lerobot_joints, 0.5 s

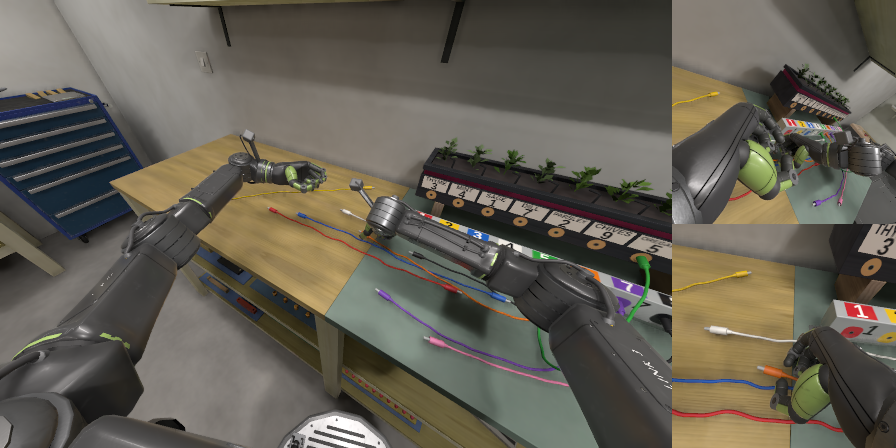R joints 72 15 -79 86 35 -82 115, 590 16 29, 17 40 -90, 81 -57 -11, 9, tips 17 30 106, 18 64 108, 6 44 74, -10 40 66, -22 39 60. L joints 71 32 -57 39 142 -82 -6, 590 160 175, -51 -83 -21, -85 53 -1, 9, tips 18 -30 107, 18 -63 107, 6 -44 74, -10 -40 66, -21 -39 60. Torso joints 389. Base. Camera 106 18 504, 72 14 -68, 20 -98 0
{"right_j1.pos": 71.8, "right_j2.pos": 14.7, "right_j3.pos": -79.1, "right_j4.pos": 86.0, "right_j5.pos": 35.3, "right_j6.pos": -81.8, "right_j7.pos": 115.1, "right_grip.pos": 9, "right_thumb_x.pos": 17.4, "right_thumb_y.pos": 30.0, "right_thumb_z.pos": 106.1, "right_index_x.pos": 17.6, "right_index_y.pos": 64.2, "right_index_z.pos": 108.3, "right_middle_x.pos": 6.3, "right_middle_y.pos": 43.7, "right_middle_z.pos": 74.1, "right_ring_x.pos": -9.7, "right_ring_y.pos": 40.3, "right_ring_z.pos": 65.7, "right_little_x.pos": -21.5, "right_little_y.pos": 39.1, "right_little_z.pos": 59.7, "left_j1.pos": 70.9, "left_j2.pos": 31.7, "left_j3.pos": -56.6, "left_j4.pos": 39.0, "left_j5.pos": 142.4, "left_j6.pos": -82.3, "left_j7.pos": -5.7, "left_grip.pos": 9, "left_thumb_x.pos": 17.8, "left_thumb_y.pos": -29.8, "left_thumb_z.pos": 106.5, "left_index_x.pos": 18.1, "left_index_y.pos": -63.4, "left_index_z.pos": 107.2, "left_middle_x.pos": 6.5, "left_middle_y.pos": -43.8, "left_middle_z.pos": 74.1, "left_ring_x.pos": -9.7, "left_ring_y.pos": -40.0, "left_ring_z.pos": 66.3, "left_little_x.pos": -21.3, "left_little_y.pos": -39.4, "left_little_z.pos": 59.5, "t1.pos": 389.3, "forward.pos": 0.0, "left.pos": 0.0, "turn_left.pos": 0.0}

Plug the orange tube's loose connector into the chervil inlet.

{"right_j1.pos": 70.7, "right_j2.pos": 14.5, "right_j3.pos": -79.6, "right_j4.pos": 83.0, "right_j5.pos": 34.6, "right_j6.pos": -77.4, "right_j7.pos": 112.2, "right_grip.pos": 10, "right_thumb_x.pos": 16.9, "right_thumb_y.pos": 30.4, "right_thumb_z.pos": 106.3, "right_index_x.pos": 17.5, "right_index_y.pos": 64.0, "right_index_z.pos": 108.3, "right_middle_x.pos": 6.3, "right_middle_y.pos": 43.8, "right_middle_z.pos": 74.4, "right_ring_x.pos": -9.7, "right_ring_y.pos": 40.3, "right_ring_z.pos": 65.3, "right_little_x.pos": -21.1, "right_little_y.pos": 39.2, "right_little_z.pos": 59.1, "left_j1.pos": 70.9, "left_j2.pos": 31.7, "left_j3.pos": -56.6, "left_j4.pos": 39.0, "left_j5.pos": 142.4, "left_j6.pos": -82.2, "left_j7.pos": -5.7, "left_grip.pos": 9, "left_thumb_x.pos": 17.8, "left_thumb_y.pos": -29.7, "left_thumb_z.pos": 106.7, "left_index_x.pos": 18.1, "left_index_y.pos": -63.4, "left_index_z.pos": 107.2, "left_middle_x.pos": 6.5, "left_middle_y.pos": -43.2, "left_middle_z.pos": 73.6, "left_ring_x.pos": -9.8, "left_ring_y.pos": -40.0, "left_ring_z.pos": 65.7, "left_little_x.pos": -20.8, "left_little_y.pos": -39.4, "left_little_z.pos": 58.9, "t1.pos": 389.3, "forward.pos": 0.0, "left.pos": 0.0, "turn_left.pos": 0.0}
